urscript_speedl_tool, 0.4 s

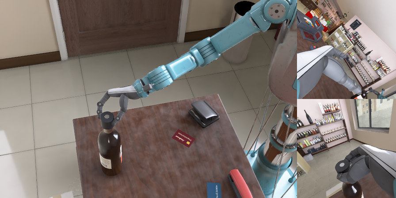R -110 1042 757, -41 56 -72, -87 -1 48, 37, tips 17 18 124, 21 70 125, 4 69 125. L 644 913 530, -94 -6 33, 33 -6 94, 96, tips 15 12 123, 21 -106 124, 4 -106 125. Camera 2272, 2 78 63, 100 -3 0

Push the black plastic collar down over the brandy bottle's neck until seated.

speedl(in_tool([-0.032, 0.000, 0.024, 0.00, -0.01, -0.01]), a=5) # right
rq_move(198) # right
set_thumb([0.000, 0.011, -0.005]) # right
set_index([-0.001, -0.007, -0.003]) # right
set_middle([0.000, -0.004, -0.001]) # right
speedl(in_tool([0.000, 0.000, 0.000, 0.00, 0.00, 0.00]), a=5) # left
rq_move(0) # left
set_thumb([0.000, 0.000, 0.000]) # left
set_index([0.000, 0.000, 0.000]) # left
set_middle([0.000, 0.000, 0.000]) # left
